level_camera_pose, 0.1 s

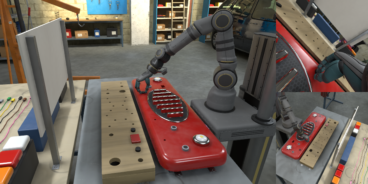R 25 441 1000, 0 100 0, -99 0 -17, 16, tips 13 23 105, 18 53 106, 4 51 106. Base. Camera 1374, 0 41 91, 100 0 0
R506610500500600500401500483016t500500500i500500500m500500500 B500500500

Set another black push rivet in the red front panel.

R506608500500600500401500484026t500496499i500505500m500506500
